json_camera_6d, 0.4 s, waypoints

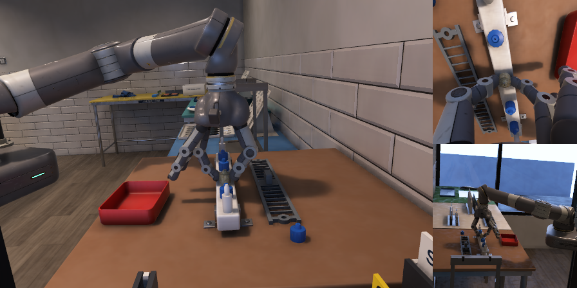R 18 59 675, 5 97 26, -97 -1 22, 18, tips 0 -22 175, 30 107 171, 0 19 178, -30 107 170. Camera 296, -5 -97 -25
{"arm": {"position": [0.018, 0.059, 0.675], "rotation": [-0.219, 0.260, -0.941, -0.975, -0.013, 0.223], "gripper": 0.018, "thumb": [0.000, -0.022, 0.175], "index": [0.030, 0.107, 0.171], "middle": [0.000, 0.019, 0.178], "ring": [-0.030, 0.107, 0.170]}}

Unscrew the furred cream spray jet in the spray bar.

{"arm": {"position": [0.018, 0.058, 0.675], "rotation": [0.568, 0.179, -0.804, -0.822, 0.184, -0.540], "gripper": 0.004, "thumb": [0.000, 0.006, 0.161], "index": [0.030, 0.107, 0.170], "middle": [0.000, -0.026, 0.151], "ring": [-0.030, 0.106, 0.170]}}
